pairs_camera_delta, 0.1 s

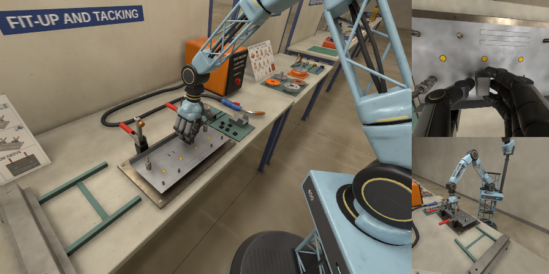R -73 -8 860, -13 82 56, -65 36 -67, 29, tips 0 -24 176, 30 16 177, 0 28 179, -30 17 177. Base. Camera 1433, 5 -77 -64

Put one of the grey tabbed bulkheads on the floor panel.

position x=+0 y=+0 z=+0 grip=+19 thumb thumb_x=+0 thumb_y=-12 thumb_z=+0 index index_x=+0 index_y=+19 index_z=+0 middle middle_x=+0 middle_y=+10 middle_z=-2 ring ring_x=+0 ring_y=+19 ring_z=+1 | base forward=+0 left=+0 turn_left=+0.0
